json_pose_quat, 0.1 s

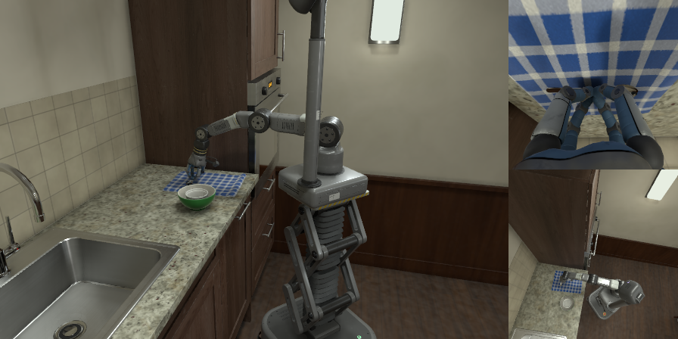R 474 397 22, 19 20 -96, 0 98 20, 0, tips 0 -7 122, 7 0 120, 0 7 120, -8 0 122. Camera -1077 980 702, 80 -47 -37, -51 -86 0
{"arm": {"position": [0.474, 0.397, 0.022], "rotation": [0.097, 0.008, 0.990, 0.101], "gripper": 0.000, "thumb": [0.000, -0.007, 0.122], "index": [0.007, 0.000, 0.120], "middle": [0.000, 0.007, 0.120], "ring": [-0.008, 0.000, 0.122]}}

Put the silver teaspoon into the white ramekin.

{"arm": {"position": [0.474, 0.397, 0.041], "rotation": [0.097, 0.008, 0.990, 0.100], "thumb": [0.000, 0.006, 0.114], "index": [-0.008, 0.000, 0.110], "middle": [0.000, -0.009, 0.110], "ring": [0.011, 0.000, 0.109]}}
